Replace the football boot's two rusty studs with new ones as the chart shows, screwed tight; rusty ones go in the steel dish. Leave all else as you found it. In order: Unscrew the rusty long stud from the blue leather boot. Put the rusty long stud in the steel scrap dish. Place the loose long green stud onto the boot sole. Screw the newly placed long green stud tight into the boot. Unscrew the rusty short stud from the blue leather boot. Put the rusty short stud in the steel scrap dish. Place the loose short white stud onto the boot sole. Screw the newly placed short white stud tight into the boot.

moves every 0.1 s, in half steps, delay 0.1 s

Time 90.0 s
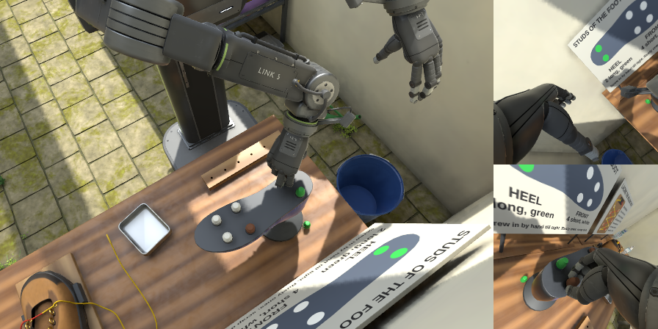C564 R516666326500600499454500411011t512528603i520551604m504551604r492534552l483533547e459585349 L560622352500600500448500586081t513510603i518411604m503410605r489410602l476412586e578593441

R496498498500454500500r500500498l500500498
R496498498502418500500t503524489i498490496m500491496r500500498
R496498498502388500500t502523490i498491496m500492496r500500498l500501498e413500448
R496498498502370500500t501521491i498492497m500493497e387518432
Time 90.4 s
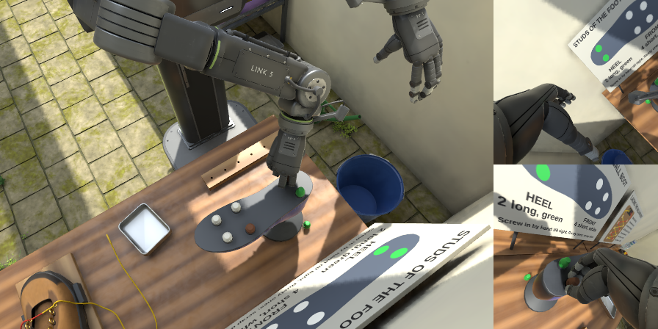C564 R516666326500600500475499403010t513528604i520550604m504550604r492534550l482533545e455584347 L560622353500600500448500586081t513510603i518411604m503410605r489410602l476412586e578593441

R496498498500362498500r499501498
R496498500500358498500l500501499
R496498500500358498500t501522491e389540454
R496498500500366498500
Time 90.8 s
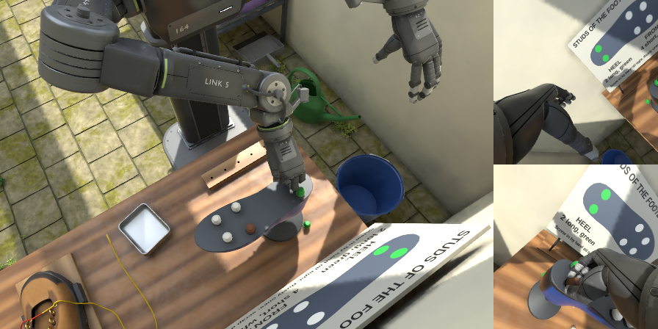C564 R515666326499600501551501414010t514527604i520550604m504550604r492534548l482534543e437586337 L560622352500600500448500586081t513510603i518411604m503410605r489410602l476412586e578593441

R496498498500378498500
R498498498500386496500t500521491i498490496r500501500
R500498498500390496500
R500498498502390496500t501522491i497489496m501491496
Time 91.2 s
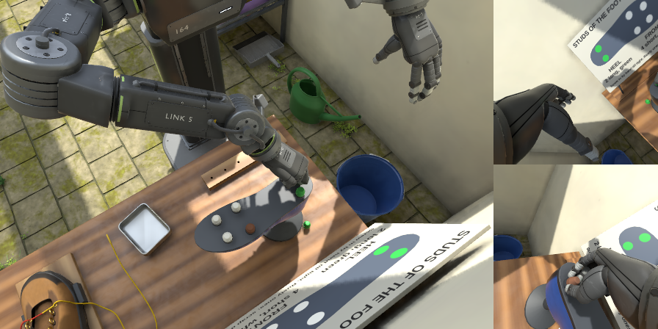C564 R515666326498600500593502463010t514529604i520551605m504551604r491535547l482535543e424592332 L560622352500600500448500586081t513510603i518411604m503410605r489410602l476412586e578593441

R500498498502382496500t501522490r500501499e506606477
R500498498504372496500
R500498500504378496500i498488495
R500498502504398496500
